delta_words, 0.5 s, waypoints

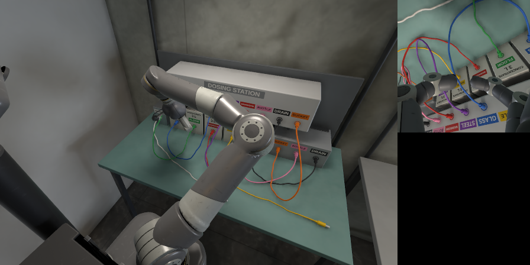R -71 574 742, 31 91 27, -44 -12 89, 20, tips 0 -23 158, 30 125 157, 0 21 160, -30 125 157. Base. Camera 1648, -1 65 76, 100 2 0

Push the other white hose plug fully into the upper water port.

R right 75 down 50 near 146 tipnear 1 cw 33 tipleft 1 close 1t500499501i500500500m500500500r500500500 B500500500
